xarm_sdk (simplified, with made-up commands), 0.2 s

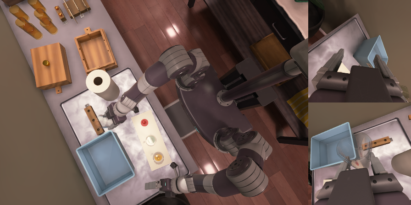R 530 -198 231, 68 3 -73, -9 -99 -13, 60. L 495 202 202, 78 -13 -61, 39 -66 64, 94. Base. Camera 358 -48 1123, -8 -13 -99, -86 51 1
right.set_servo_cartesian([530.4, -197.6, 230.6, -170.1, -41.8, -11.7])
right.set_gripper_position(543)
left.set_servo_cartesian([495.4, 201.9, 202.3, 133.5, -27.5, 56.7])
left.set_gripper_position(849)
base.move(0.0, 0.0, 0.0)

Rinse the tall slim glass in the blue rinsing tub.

right.set_servo_cartesian([568.9, -164.2, 244.9, -167.7, -38.6, -19.3])
right.set_gripper_position(453)
left.set_servo_cartesian([501.0, 191.8, 202.2, 132.4, -27.5, 54.7])
